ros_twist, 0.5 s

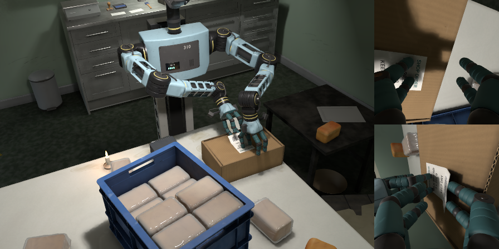R 473 139 143, 83 9 -55, -55 -5 -83, 32, tips 18 -24 131, 19 24 132, -19 24 131, -19 -24 131. L 590 167 130, 20 6 -98, 93 29 21, 71, tips 19 43 131, 19 -44 131, -19 -47 131, -19 43 131. Base. Camera 1623 -410 1064, -79 22 -57, 31 95 -6

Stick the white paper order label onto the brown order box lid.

right_twist: {linear: {x: -0.002, y: 0.000, z: 0.001}, angular: {x: 0.00, y: 0.00, z: 0.00}}
right_gripper: {position: 0.028}
right_thumb: {thumb_x: 0.000, thumb_y: 0.000, thumb_z: 0.000}
right_index: {index_x: 0.000, index_y: 0.000, index_z: 0.000}
right_middle: {middle_x: 0.000, middle_y: 0.000, middle_z: 0.000}
right_ring: {ring_x: 0.000, ring_y: 0.000, ring_z: 0.000}
left_twist: {linear: {x: 0.000, y: 0.000, z: 0.000}, angular: {x: 0.00, y: 0.00, z: 0.00}}
left_gripper: {position: 0.070}
left_thumb: {thumb_x: 0.000, thumb_y: 0.000, thumb_z: 0.000}
left_index: {index_x: 0.000, index_y: -0.002, index_z: 0.000}
left_middle: {middle_x: 0.000, middle_y: 0.006, middle_z: 0.000}
left_ring: {ring_x: 0.000, ring_y: 0.000, ring_z: 0.000}
cmd_vel: {linear: {x: 0.000, y: 0.000}, angular: {z: 0.000}}
